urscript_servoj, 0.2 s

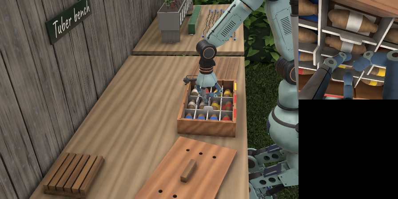R joints -27 3 125 -8 43 127, 309 158 56, 0 0 -100, -8 -100 0, 9, tips 0 0 147, 17 9 109, -16 9 108. Torso joints 156. Base. Camera -30 1434 846, 38 -77 -50, -91 -40 -9
servoj([-0.4662, 0.0502, 2.1768, -0.1346, 0.7467, 2.2126])
rq_move(238)
set_thumb([0.000, 0.000, 0.147])
set_index([0.017, 0.009, 0.109])
set_middle([-0.016, 0.009, 0.108])
set_torso([0.156])
set_base([0.000, 0.000, 0.0000])

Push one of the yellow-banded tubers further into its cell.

servoj([-0.4696, 0.0292, 2.1674, -0.1314, 0.7775, 2.2106])
rq_move(237)
set_index([0.017, 0.009, 0.108])
set_middle([-0.017, 0.009, 0.108])
